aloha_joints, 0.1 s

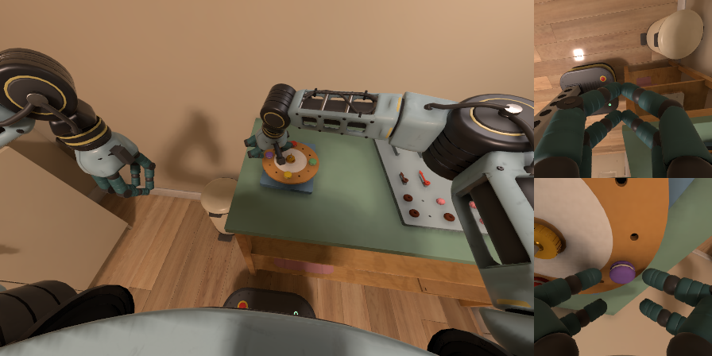R joints 100 10 -102 83 83 -66 -38, 546 54 45, 35 16 -92, -41 91 0, 37, tips 19 -27 111, 19 25 110, -19 25 109, -19 -25 110. L joints 114 89 -93 134 -75 104 36, 323 317 126, 0 -1 -100, 98 -17 1, 0, tips 18 5 130, 19 -8 130, -19 -8 130, -19 5 130. Torso joints 563. Base. Camera 126 10 455, 60 6 -80, 11 -99 0
[1.996, 1.560, -1.627, 2.336, -1.303, 1.820, 0.636, 0.00, 0.018, 0.005, 0.130, 0.019, -0.008, 0.130, -0.019, -0.008, 0.130, -0.019, 0.005, 0.130, 1.743, 0.180, -1.785, 1.451, 1.446, -1.151, -0.663, 0.33, 0.019, -0.027, 0.111, 0.019, 0.025, 0.110, -0.019, 0.025, 0.109, -0.019, -0.025, 0.110, 0.563, 0.000, 0.000, 0.000]

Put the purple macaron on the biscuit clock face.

[1.998, 1.562, -1.626, 2.338, -1.302, 1.821, 0.637, 0.00, 0.018, 0.002, 0.129, 0.019, -0.005, 0.129, -0.019, -0.004, 0.129, -0.019, 0.002, 0.129, 1.784, 0.241, -1.756, 1.517, 1.464, -1.183, -0.657, 0.34, 0.019, -0.032, 0.112, 0.019, 0.025, 0.109, -0.019, 0.024, 0.109, -0.019, -0.024, 0.110, 0.563, 0.000, 0.000, -0.001]
